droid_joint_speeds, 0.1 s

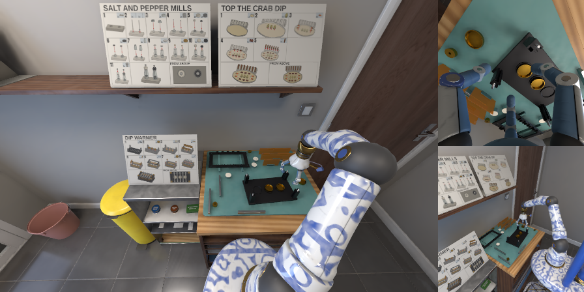R joints 47 40 27 88 -21 58 -124, 513 -254 123, 0 -1 -100, -33 94 -1, 78, tips 0 -47 146, 41 23 146, -41 23 146. Torso joints 582. Base. Camera 24 150 755, 76 -1 -65, -2 -100 0

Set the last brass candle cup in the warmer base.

[0.09, 0.54, 0.01, -0.97, -0.13, 0.47, -0.73, 0.45, 0.000, 0.000, 0.000, 0.000, 0.000, 0.000, 0.000, 0.000, 0.000, 0.000, 0.000, 0.000, 0.00]
